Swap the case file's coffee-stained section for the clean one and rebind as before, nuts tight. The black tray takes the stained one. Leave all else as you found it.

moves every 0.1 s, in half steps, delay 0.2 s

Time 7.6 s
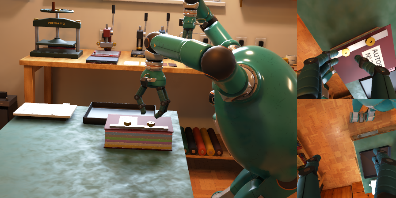C515 R547568732500600500479500402126t500425646i512574647m488574647e578541792 L508604598500600500412500548040t500529645i512472646m488472646e550549536

hold
hold
hold
L500510500t500499500
L501520502t500490498i500507499m500507499
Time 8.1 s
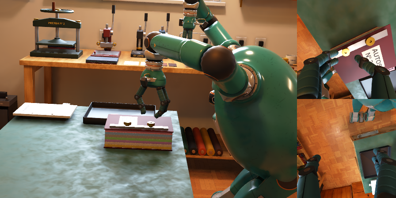C515 R547568732500600500479500402126t500425646i512574647m488574647e578541792 L508604598500600500412500548040t500529645i512472646m488472646e550549536

L501532502t500497500i500503500m500503500
L500540500t500491498i500507499m500507499
L500536500t500481493i500515496m500515496
L500526500t500502501i500500501m500500501
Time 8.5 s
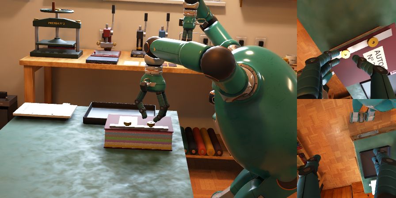C515 R547568732500600500479500402126t500425646i512574647m488574647e578541792 L508609598500600500412500548031t500524645i512476646m488476646e550550536

hold
Lt500511503i500493502m500493502
L500502500t500505501
Li500499500m500495501
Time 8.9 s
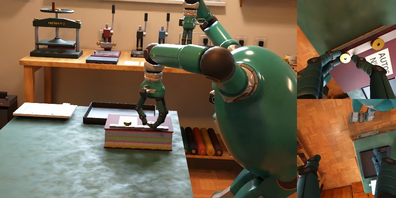C515 R547568732500600500479500402126t500425646i512574647m488574647e578541792 L507614598500600500412500548027t500523645i512478647m488479646e550550536

Lt500496500i500505500m500502501
L501500498500498500500t500488500i500512500m500509501
L499496498500496500500t500488500
L498498499500492500500t500487495i500511496m500511497
